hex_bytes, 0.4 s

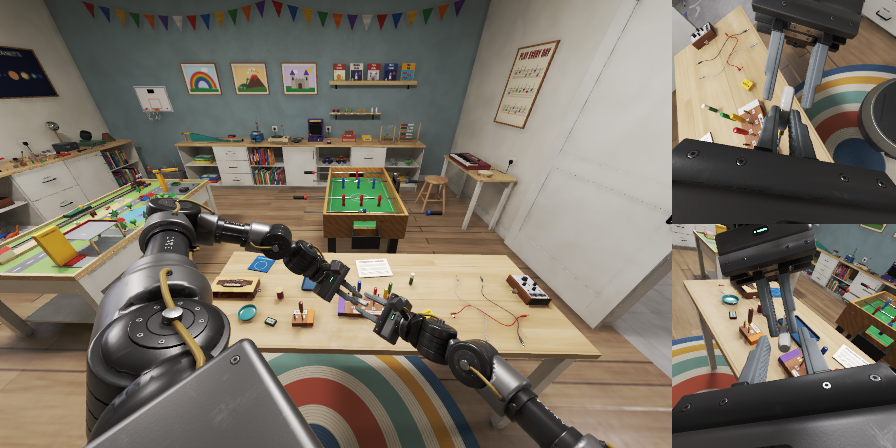R 83 537 429, -67 27 69, 53 -48 70, 36. L 59 538 448, 75 65 -13, -53 48 -70, 13. Camera 770, 0 53 85, 100 0 0

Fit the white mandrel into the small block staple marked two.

7FD8037FF800800800FF9800800800800800800FFB
